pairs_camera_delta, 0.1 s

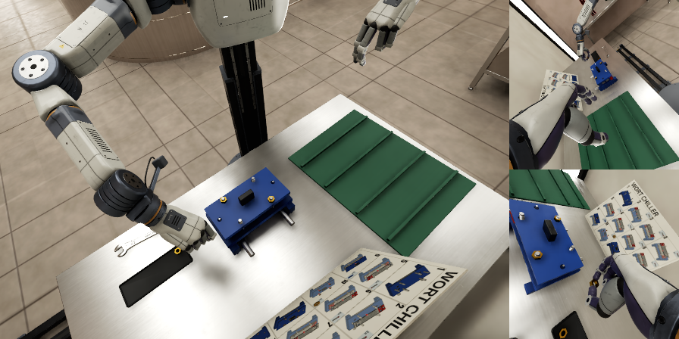R -137 167 660, 10 57 82, 94 21 -26, 5, tips 18 32 106, 18 60 108, 7 45 64, -10 42 58, -22 41 52. L 284 -288 652, 11 57 81, 77 -56 29, 70, tips 15 -5 125, 24 -89 125, 6 -89 125, -10 -40 66, -22 -40 59. Base. Camera 745, -10 -57 -82

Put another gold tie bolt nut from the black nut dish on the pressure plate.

R: position x=+33 y=-16 z=+7 rotation rx=-2.7 ry=-14.5 rz=-20.8 grip=-5 thumb thumb_x=+0 thumb_y=+3 thumb_z=-2 index index_x=+1 index_y=-5 index_z=-3 middle middle_x=+0 middle_y=+0 middle_z=+0 ring ring_x=+0 ring_y=+1 ring_z=-1 little little_x=+1 little_y=+0 little_z=+1 | L: position x=+1 y=+0 z=+0 grip=+1 thumb thumb_x=+0 thumb_y=+0 thumb_z=+0 index index_x=+0 index_y=+0 index_z=+0 middle middle_x=+0 middle_y=-1 middle_z=+0 little little_x=+0 little_y=+0 little_z=+0 | base forward=+0 left=+0 turn_left=+0.0
